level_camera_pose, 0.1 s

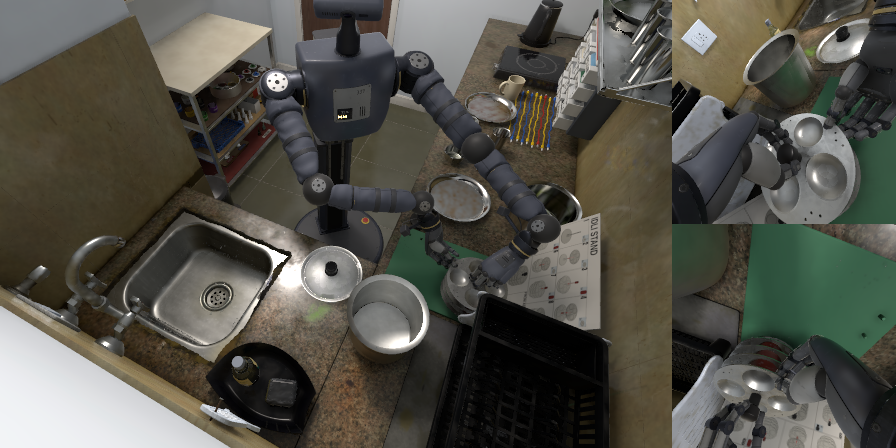R 372 913 505, 68 20 -70, -14 98 14, 0, tips 15 41 123, 20 52 124, 3 53 124, -13 53 121, -28 52 109. L 434 880 443, 0 100 0, 85 0 52, 23, tips 22 -28 124, 25 -67 125, 4 -65 124, -9 -41 58, -21 -41 52. Base. Camera 1028, 1 81 59, 100 -1 0
R593728376568520430486598514000t500500500i500500500m500500500r500500500l500500500 L609720361500600500585500552023t500500500i500500500m500500500r500500500l500500500 B500500500

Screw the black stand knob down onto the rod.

R592728375572521434485598514000t505534481i499477487m502485491r501492496 L608720361500600500586500552008t493460480i496523491m501518491r499499499
